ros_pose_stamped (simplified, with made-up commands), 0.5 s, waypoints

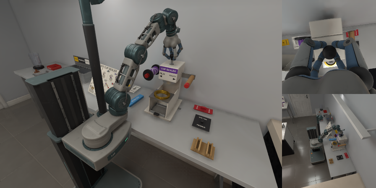R 227 610 420, 7 42 -91, 61 -74 -29, 32, tips 0 -23 157, 25 0 157, 0 28 157, -26 0 157. Base. Camera 483 -283 647, -42 74 -52, 86 50 2
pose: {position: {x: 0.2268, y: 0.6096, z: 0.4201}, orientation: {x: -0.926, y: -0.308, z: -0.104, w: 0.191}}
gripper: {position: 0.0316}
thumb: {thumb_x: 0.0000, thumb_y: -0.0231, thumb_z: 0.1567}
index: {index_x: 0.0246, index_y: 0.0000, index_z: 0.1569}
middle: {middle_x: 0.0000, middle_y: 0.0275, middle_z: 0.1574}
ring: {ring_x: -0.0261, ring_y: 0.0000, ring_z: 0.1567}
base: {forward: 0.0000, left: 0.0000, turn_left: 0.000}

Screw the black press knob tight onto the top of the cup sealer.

pose: {position: {x: 0.2306, y: 0.5679, z: 0.4437}, orientation: {x: -0.930, y: -0.293, z: -0.107, w: 0.193}}
gripper: {position: 0.0758}
thumb: {thumb_x: 0.0000, thumb_y: -0.0490, thumb_z: 0.1568}
index: {index_x: 0.0485, index_y: 0.0000, index_z: 0.1567}
middle: {middle_x: 0.0000, middle_y: 0.0492, middle_z: 0.1568}
ring: {ring_x: -0.0506, ring_y: 0.0000, ring_z: 0.1564}
